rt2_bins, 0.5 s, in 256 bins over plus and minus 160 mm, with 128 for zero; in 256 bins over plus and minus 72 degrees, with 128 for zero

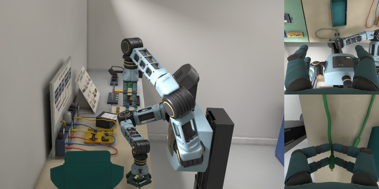R 261 46 51, 0 1 -100, 100 3 0, 0, tips 19 -8 109, 19 8 108, -19 12 108, -19 -11 107. L 331 110 544, 0 0 -100, 0 -100 0, 112, tips 19 66 131, 19 -66 131, -19 -66 131, -19 66 131. Base. Camera 358 1358 1032, -6 -93 -35, -100 4 6

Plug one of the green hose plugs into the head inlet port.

0 135 78 151 128 128 199 255 128 128 128 128 128 128 128 128 128 128 128 128 128 128 128 128 128 128 0 128 128 128 128 128 128 128 128 128 128 128 128 128 128 128
